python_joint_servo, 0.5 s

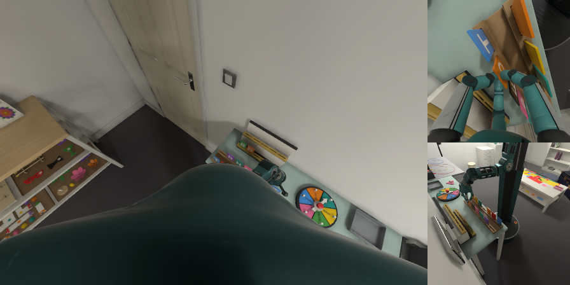R joints 43 1 91 -33 -65 -122, 310 -289 884, 5 -4 -100, 7 100 -3, 0, tips 0 -7 152, 10 6 153, -6 3 152. Torso joints 842. Base. Camera 94 6 1717, 46 4 -89, 9 -100 0
arm.servo_j([0.754, 0.026, 1.588, -0.572, -1.136, -2.121])
arm.gripper.move(0.000)
arm.move_thumb(0.000, -0.007, 0.152)
arm.move_index(0.010, 0.006, 0.153)
arm.move_middle(-0.006, 0.003, 0.152)
torso.move(0.842)
base.move(0.000, 0.000, 0.000)

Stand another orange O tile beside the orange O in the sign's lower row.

arm.servo_j([0.754, 0.025, 1.760, -0.537, -1.282, -2.217])
arm.gripper.move(0.039)
arm.move_thumb(0.000, 0.021, 0.130)
arm.move_index(-0.027, -0.016, 0.118)
arm.move_middle(0.028, -0.016, 0.118)
